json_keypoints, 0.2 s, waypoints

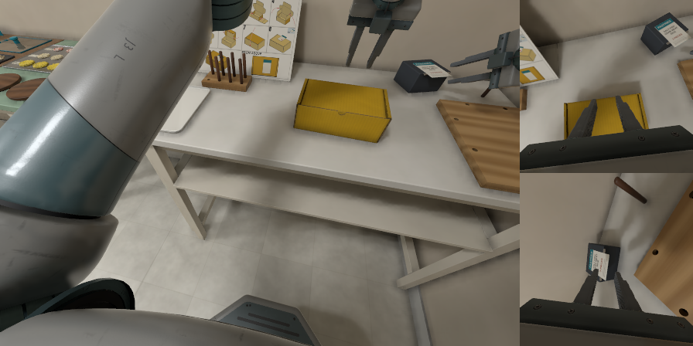R 915 -441 107, 76 27 -59, -56 -19 -81, 38. L 786 -119 165, 44 -2 -90, -6 -100 -1, 45. Base. Camera 131 15 408, 62 15 -77, 23 -97 0
{"right": {"points": [823.3, -472.6, 177.4, 931.1, -435.1, 130.3, 898.6, -445.9, 83.2]}, "left": {"points": [733.5, -116.1, 273.2, 784.0, -150.9, 165.1, 787.8, -86.5, 165.5]}, "base": [0.0, 0.0, 0.000]}

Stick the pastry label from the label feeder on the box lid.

{"right": {"points": [836.2, -479.8, 169.1, 943.7, -438.9, 125.2, 915.0, -449.9, 79.3]}, "left": {"points": [733.3, -116.9, 272.8, 783.7, -151.6, 164.7, 787.7, -87.2, 165.1]}, "base": [-0.1, -0.1, 0.000]}
